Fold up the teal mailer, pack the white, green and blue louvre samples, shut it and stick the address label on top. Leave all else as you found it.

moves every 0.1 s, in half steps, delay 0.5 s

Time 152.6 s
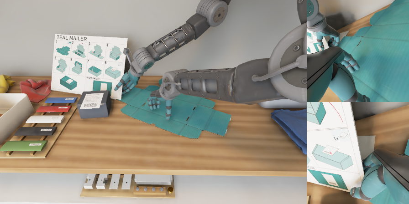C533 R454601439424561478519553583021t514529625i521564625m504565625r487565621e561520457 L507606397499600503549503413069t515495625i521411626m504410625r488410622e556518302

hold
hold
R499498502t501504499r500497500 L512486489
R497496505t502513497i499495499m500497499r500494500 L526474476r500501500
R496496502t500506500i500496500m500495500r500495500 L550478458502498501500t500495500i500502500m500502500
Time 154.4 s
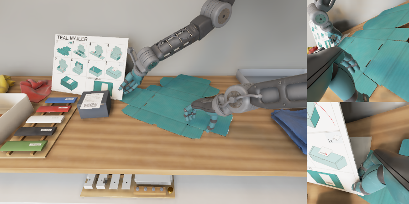C533 R460600437424561478519553583000t515539625i521554626m504555626r487554622e568522457 L545600368492599512558515420061t515490624i521414626m504414625r488414621e600495284

R534500483e535506489 L521498485
R531500484t503524488i497484493m501491496e531504491
R518500490t501509497i499495498m501497499
R507500497t501499500i501501500m501501500r500501500
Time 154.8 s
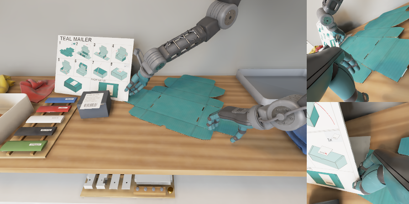C533 R467600433424561478519553583000t516543624i523554625m505555625r488549620e575524456 L561599355488598516561520423056t515487624i521417626m504416625r488416622e613484286

Rt501497500i503503500m500503500r500504500
Rt501496500i501505500m500505500r500506500
Rt500487500i500512500m500510500r500514501 L500500500
Ri499509500r499513502
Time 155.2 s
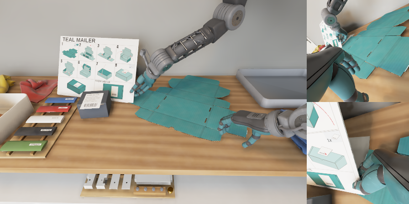C533 R474600430424561478519553583000t515542624i520554625m503555625r488548620e581524455 L565599352487598517562521424057t515489624i521418626m504417625r488417622e615482287

Rt500492501m500505500r499510502
Rt500497500i499501500r499505501
hold
hold
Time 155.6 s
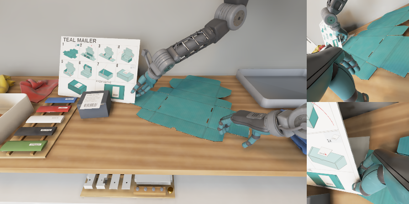C533 R474600429424561478519553583006t515538624i522559625m503559626r488553619e581524455 L565599352487598517562521424057t515489624i521418626m504417625r488417622e615482287

Ri500499500
hold
hold
hold
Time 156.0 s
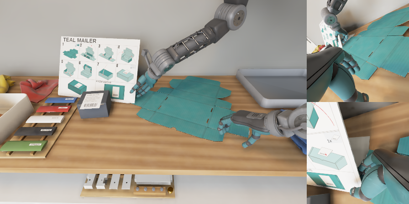C533 R474600429424561478519553583023t515528624i521566626m503566626r487566622e581524455 L565599352487598517562521424057t515489624i521418626m504417625r488417622e615482287

hold
hold
hold
hold
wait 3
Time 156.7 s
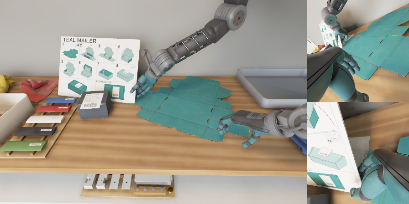C533 R474600429424561478519553583023t515528624i521565626m503566626r487566622e581524455 L565599352487598517562521424057t515489624i521418626m504417625r488417622e615482287

hold
hold
hold
hold
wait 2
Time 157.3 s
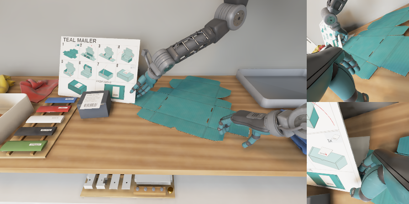C533 R474600429424561478519553583023t515528624i521565626m503566626r487566622e581524455 L565599352487598517562521424057t515489624i521418626m504417625r488417622e615482287

hold
hold
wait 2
R519490495
R539478491500498500500
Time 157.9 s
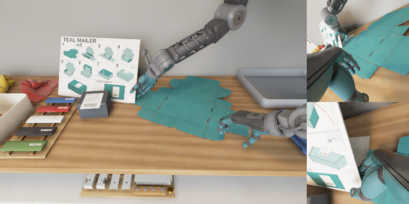C533 R474600429424561478519553583023t515528624i521565626m503566626r487566622e581524455 L565599352487598517562521424057t515489624i521418626m504417625r488417622e615482287

R546478491508488498500
R536482492517478496500
R517488492521472497500
R506494494524470496500
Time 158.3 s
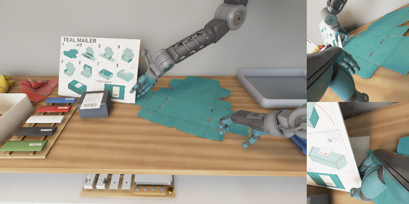C533 R475599429424561478519553583023t515528624i521565626m503566626r487566622e582525455 L565599352487598517562521424057t515489624i521418626m504417625r488417622e615482287

R500498496524470496500
R500498496522470495500e489498526
R501498494522470495500
R500498496522468495500
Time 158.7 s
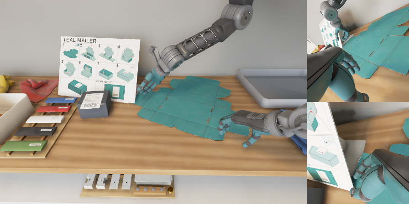C533 R483595427429565474508545589023t515528624i521565626m503566626r487566622e589525458 L565599352487598517562521424057t515489624i521418626m504417625r488417622e615482286

R501498494522468495500
R502498497524470496500
R501498494524470496500
R500498493522470495500
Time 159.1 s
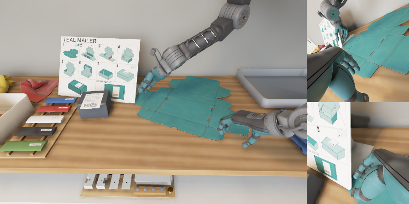C533 R484595426437572471489529595023t515528624i521565626m503566626r487566622e587524463 L565599352487598517562521424057t515489624i521418626m504417625r488417622e615482287

R501498494522470495500
R501500494522470495500
R501498494522470495500e482494522
R501498494522468495500
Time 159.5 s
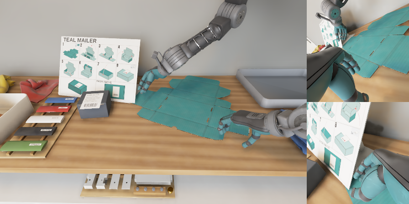C533 R484595425447580471469513594023t515528624i521565626m503566626r487566622e585524467 L565599352487598517562521424057t515489624i521418626m504417625r488417622e615482287

R501498494525468494500
R503500492525470494500
R501500491522470495500
R501498494522470495500
